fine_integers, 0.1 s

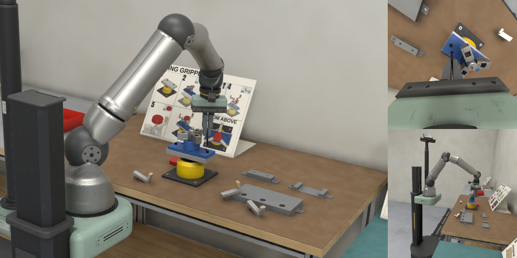R 577 -39 1011, -1 3 -100, -65 76 2, 4. Base. Camera -1106 -1050 1691, 80 50 -32, 55 -84 4
57654,-3927,101121,-10934,29406,405,380,0,0,0

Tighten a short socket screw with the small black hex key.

57646,-3869,100760,-10955,29394,392,43,4,11,0
